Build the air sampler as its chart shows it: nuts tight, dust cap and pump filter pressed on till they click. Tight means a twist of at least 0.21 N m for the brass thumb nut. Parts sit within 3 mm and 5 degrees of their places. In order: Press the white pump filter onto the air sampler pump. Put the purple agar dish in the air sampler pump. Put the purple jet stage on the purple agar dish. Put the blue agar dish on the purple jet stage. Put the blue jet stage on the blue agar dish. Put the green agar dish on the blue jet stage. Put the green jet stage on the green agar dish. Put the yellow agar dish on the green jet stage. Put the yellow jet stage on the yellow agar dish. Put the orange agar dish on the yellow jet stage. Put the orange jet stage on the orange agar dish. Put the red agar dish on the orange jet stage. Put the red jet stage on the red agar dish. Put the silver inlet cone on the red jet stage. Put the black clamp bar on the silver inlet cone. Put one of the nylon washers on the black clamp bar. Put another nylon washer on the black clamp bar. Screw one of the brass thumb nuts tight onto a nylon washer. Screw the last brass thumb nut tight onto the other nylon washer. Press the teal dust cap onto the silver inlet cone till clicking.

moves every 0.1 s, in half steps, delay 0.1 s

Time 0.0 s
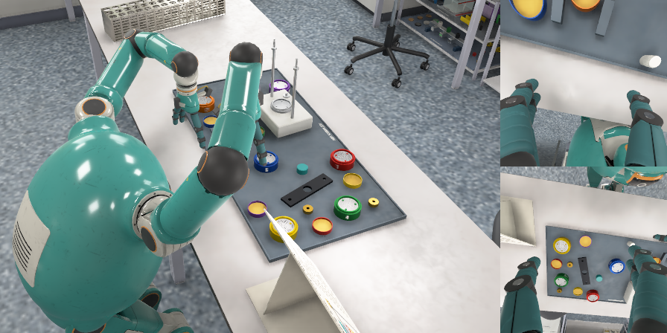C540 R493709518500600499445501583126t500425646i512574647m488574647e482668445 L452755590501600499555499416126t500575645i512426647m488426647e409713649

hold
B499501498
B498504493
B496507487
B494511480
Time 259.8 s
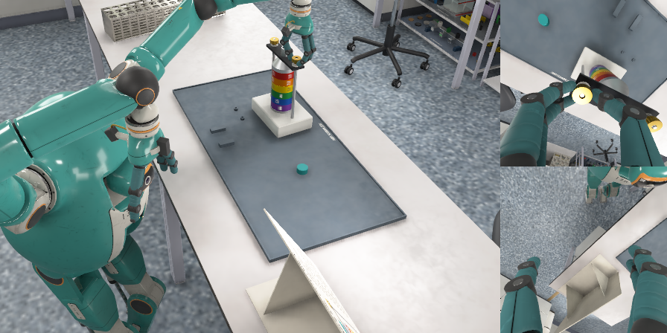C540 R447687453500600499533501594126t500425646i512574647m488574647e382646418 L533708619501600501437500578018t500518645i512482646m488482646e462671633

L503498501500618500500t500477489i500520493m500518494
L503498501500618500500m500518493
L503498501500616500500i500520492e502496496
L503498501500616500500
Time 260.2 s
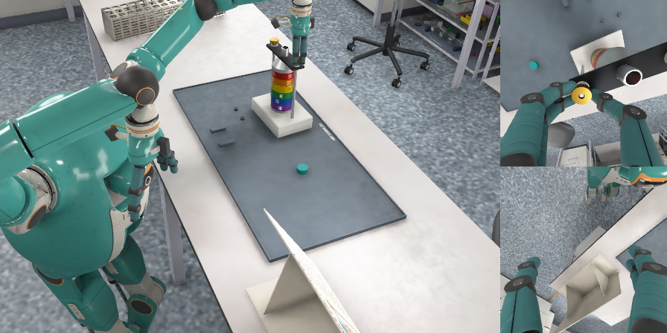C540 R447686453500600499533501594126t500425646i512574647m488574647e382646418 L534708619501600500520499598017t500516644i512482646m488483646e463672633

L501498502500618500500
L501498502500618500500
L501498502502616499500
L501498502502616499500
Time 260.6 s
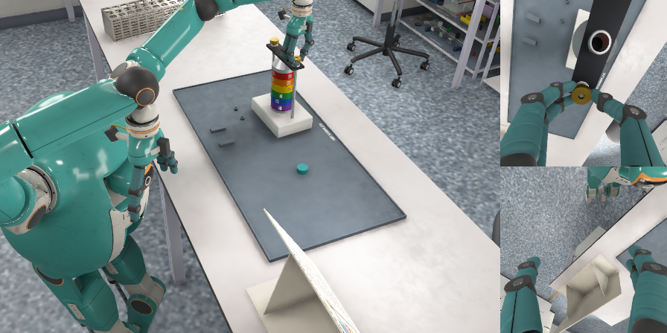C540 R447686452500600499533501594126t500425646i512574647m488574647e382646418 L534708619501600500589499546017t500516644i512482646m488483646e463672633

L501498502500616500500e501496497
L502498503500618500500
L502498503502618499500
L501498502502616499500
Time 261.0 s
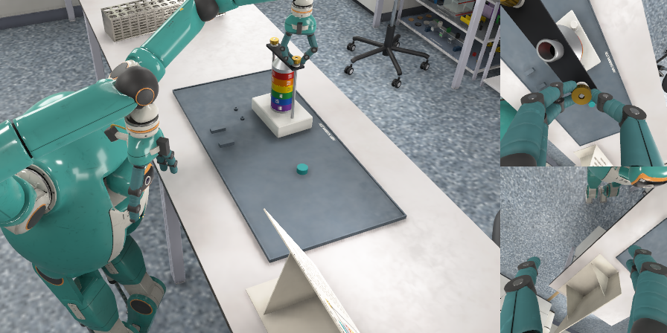C540 R447686452500600499533501594126t500425646i512574647m488574647e382645418 L534708618501600500592500461017t500517644i512482646m488482646e464672633

L501498502500616500500
L502498503500618500500
L502498503499616498500e496496500
L501498502499616498500
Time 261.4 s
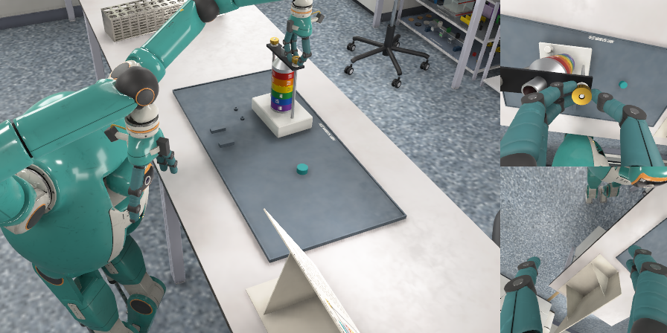C540 R447686453500600499533501594126t500425646i512574647m488574647e382645418 L534708618500600501528501404017t500517645i512482646m488483646e464673633

L501498502500618500500
L502498503500618500500
L502498503500616500500
L502498503500616500500
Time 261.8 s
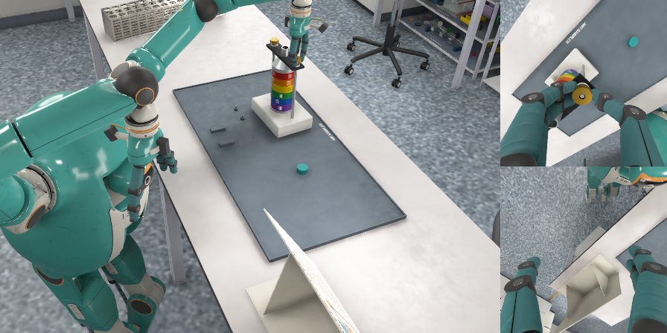C540 R447686453500600499533501594126t500425646i512574647m488574647e382645418 L533708618500600501443501418017t500517645i512483646m488483646e463674634

L501498502500618500500
L501498502499618498500e496494500
L501498502500608500500
L503498501500568500500
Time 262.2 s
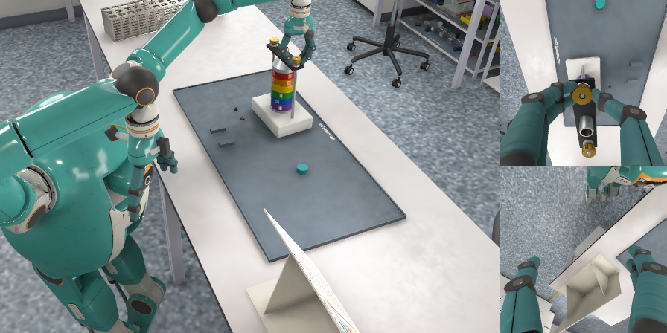C540 R447686453500600499533501594126t500425646i512574647m488574647e382646418 L533708619501600501400501491017t500517645i512483646m488484646e463673634

hold
L502498499500504500500
hold
Lt500482492i500514494m500513495
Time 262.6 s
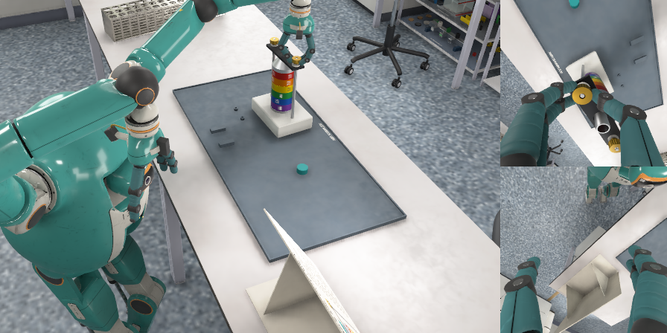C540 R447686453500600499533501594126t500425646i512574647m488574647e382646418 L533708619501600501401501511017t500517645i512483646m488484646e463674634

Lt500494498i500505499m500504499
L502498499500496500500t500501500i500499500m500499500
L502498499500490500500t500502500i500498500m500498500
L500498500500476500500t500502500i500497500m500497500
L502498499500438500500t500503500i500496500m500496500
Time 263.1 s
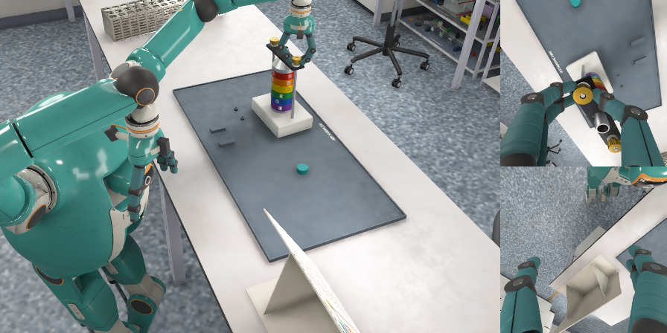C540 R447686453500600499533501594126t500425646i512574647m488574647e382646418 L533708619501600501400501505022t500521645i512481646m488482646e463673634

L501500497500402500500t500506500i500494500m500494500
L501500497500386500500t500506499
L502500499500382500500t500504500m500496500
L503500501500382500500t500501500
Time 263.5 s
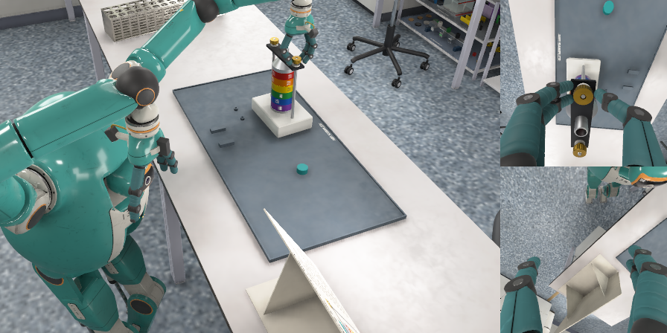C540 R447686453500600499533501594126t500425646i512574647m488574647e382646418 L534708618501600501422501437033t500526645i512476646m488476646e464674633

L503500501502382499500e496494498
L502500499502382499500
L502498499499382498500
L501500502500382500500
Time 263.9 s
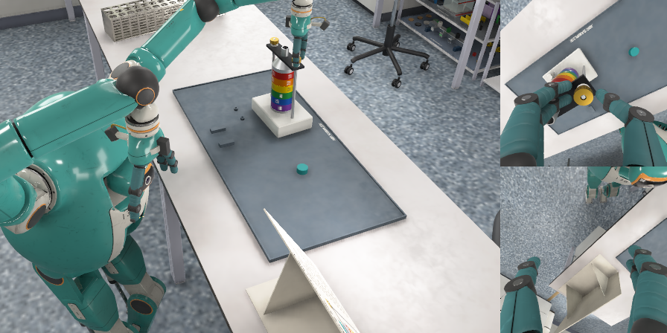C540 R447686453500600499533501594126t500425646i512574647m488574647e382645418 L534707618501600501500501400035t500527645i512475646m488475646e464673633

L502500503500382500500
L503500501500382500500e498494497
L501498502502382499500
L499498503502382499500
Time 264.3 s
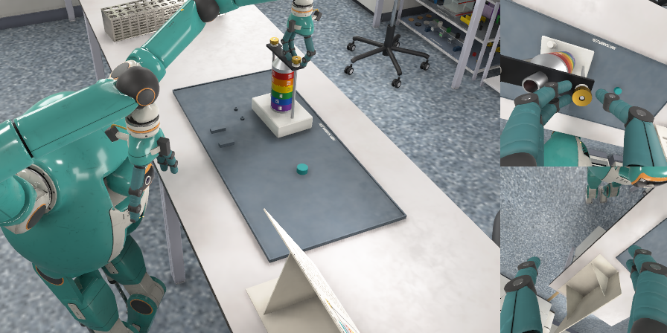C540 R447687453500600499533501594126t500425646i512574647m488574647e382646418 L535707619501600500578500437035t500527645i512475646m488475646e464672633

L499500503500382500500
L499500503500382500500
L499500503500382500500e499494498
L498500501500384500500
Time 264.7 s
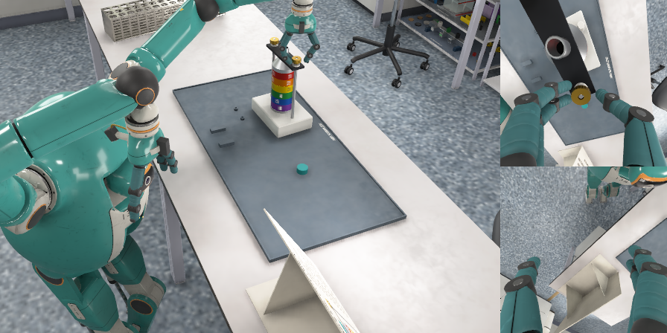C540 R447686453500600499533501594126t500425646i512574647m488574647e382646418 L534707619501600501598499521035t500527645i512475646m488475646e464672633

L497498499500382500500
L498498501500382500500
L498500501500382500500
L497500499500382500500e493492500
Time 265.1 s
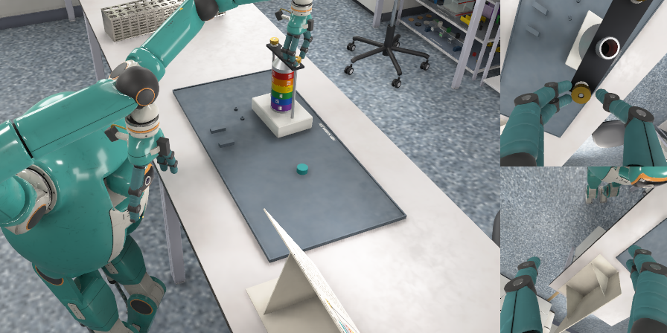C540 R447686453500600499533501594126t500425646i512574647m488574647e382646418 L534707619501600500545499589035t500527645i512475646m488475646e463672633

L497500499500382500500
L497498499500382500500
L497502499500382500500
L499502498502382499500
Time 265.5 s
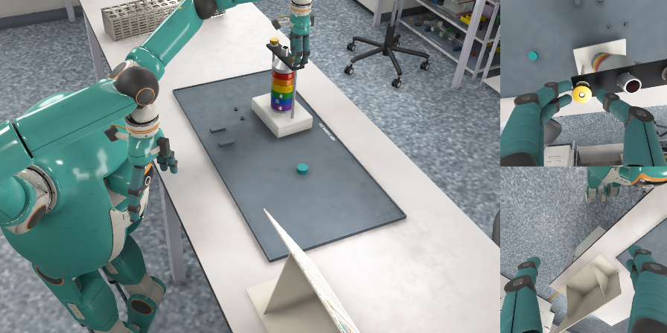C540 R447686453500600499533501594126t500425646i512574647m488574647e382646418 L533707619501600500458500591035t500527645i512475646m488475646e462671633

L499500498500390500500
L499498498500432500500
L500500500500476500500
hold
